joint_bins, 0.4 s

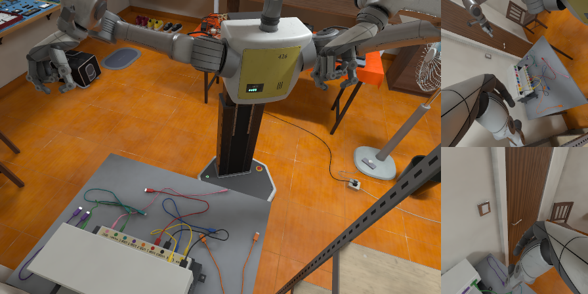R joints 114 140 -75 115 -108 102 -85, 301 -653 528, 52 -4 -85, -16 -99 -5, 9, tips 17 33 122, 18 69 124, 7 47 79, -11 43 71. L joints 108 67 -51 134 108 -65 -5, 442 32 566, 51 1 -86, 13 99 8, 16, tips 16 -28 122, 17 -73 124, 7 -47 80, -11 -43 71. Torso joints 769. Base. Camera 879 -369 923, -63 17 -76, 21 98 4

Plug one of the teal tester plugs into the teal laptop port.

116 123 74 127 101 106 161 28 128 128 128 128 128 128 128 128 128 128 128 128 128 129 128 128 129 128 128 40 128 128 128 128 128 128 128 128 128 128 128 128 128 128 128 128
